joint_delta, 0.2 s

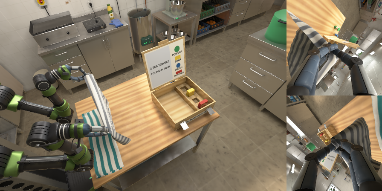R joints 18 48 141 -4 -108 -162, 556 -359 387, 68 -5 -73, -61 51 -61, 0, tips 0 -5 145, 12 6 147, -12 2 146. L joints -27 39 138 -36 -85 -161, 589 86 389, 82 -6 -57, 56 32 76, 0, tips 0 3 144, 12 0 145, -12 -7 148. Torso joints 497. Base. Camera 609 -722 952, 26 59 -76, 85 -52 -11

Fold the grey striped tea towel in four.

R500500500500501499500t500519489i500482491m500486492 L501500500501500500501t500482490i500513492m500519491 B500500500
